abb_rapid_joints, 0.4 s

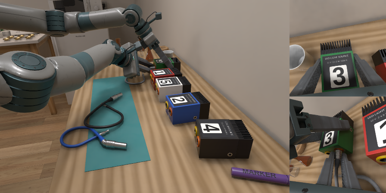R joints 66 -20 -80 46 -159 36 108, 779 369 37, 67 55 -49, -3 -65 -76, 17. L joints 67 41 -62 70 57 -64 -157, 863 384 46, 56 -3 -83, -6 -100 0, 75. Torso joints 644. Camera 609 -478 353, 14 87 -47, 98 -18 -5
T_ROB_R: MoveAbsJ [65.6,-19.6,-79.7,46.2,-159.1,35.6,108.5], vmax, fine, tool0;
T_ROB_R: g_MoveTo 16.9;
T_ROB_L: MoveAbsJ [67.5,40.7,-61.8,69.8,56.8,-63.9,-157.2], vmax, fine, tool0;
T_ROB_L: g_MoveTo 74.8;
Set_torso [643.8];

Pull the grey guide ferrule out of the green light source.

T_ROB_R: MoveAbsJ [63.9,-17.6,-80.4,54.5,-163.7,40.7,113.3], vmax, fine, tool0;
T_ROB_R: g_MoveTo 0.0;
T_ROB_L: MoveAbsJ [67.5,40.7,-61.8,70.0,56.6,-64.0,-156.9], vmax, fine, tool0;
T_ROB_L: g_MoveTo 64.8;
Set_torso [644.7];
